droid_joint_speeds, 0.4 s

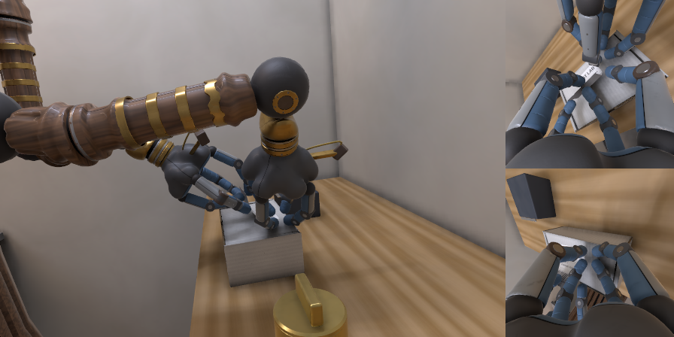R joints -19 18 25 80 25 -97 133, 676 -85 109, 3 54 -84, -69 -59 -41, 21, tips 0 -21 179, 20 0 178, -1 20 178, -21 0 179. L joints -22 -7 -18 103 -37 -60 139, 602 -26 132, 76 2 -65, 3 -100 0, 90, tips 0 52 178, 25 0 178, 0 -58 179, 5 -2 168. Torso joints 617. Base. Camera 575 -656 319, 10 98 -19, 99 -12 -11

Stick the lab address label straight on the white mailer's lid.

[0.00, 0.00, 0.00, -0.01, 0.00, 0.00, 0.00, 0.88, 0.000, 0.000, 0.000, 0.000, 0.000, 0.000, 0.000, 0.000, 0.000, 0.000, 0.000, 0.000, 0.00, -0.01, -0.01, 0.06, 0.01, -0.05, -0.02, 0.54, 0.000, 0.000, 0.000, 0.000, 0.000, 0.000, 0.000, 0.000, 0.000, 0.007, -0.006, -0.005, 0.000, 0.000, 0.000, 0.000]
